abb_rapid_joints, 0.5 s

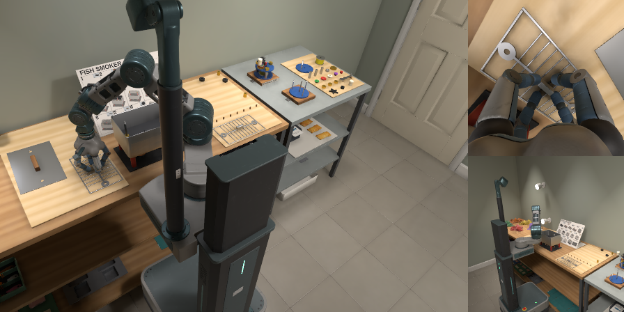R joints 29 -82 39 100 0 40 52, 448 250 32, 0 1 -100, 100 3 0, 34, tips 0 -26 158, 26 0 158, 0 27 158, -26 0 158. Torso joints 593. Base. Camera -631 461 1063, 55 -48 -68, -59 -80 9
MoveAbsJ [28.7,-82.4,38.9,100.2,0.0,40.5,52.1], vmax, fine, tool0;
g_MoveTo 34.1;
Set_thumb [0.0,-26.3,157.6];
Set_index [26.2,0.0,157.6];
Set_middle [0.0,26.9,157.6];
Set_ring [-26.3,0.0,157.6];
Set_torso [593.1];
Set_base [0.0,0.0,0.0];

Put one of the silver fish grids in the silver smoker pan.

g_MoveTo 34.7;
Set_thumb [0.0,-25.3,157.6];
Set_index [16.9,0.0,157.6];
Set_middle [0.0,27.9,157.6];
Set_ring [-16.9,0.0,157.6];
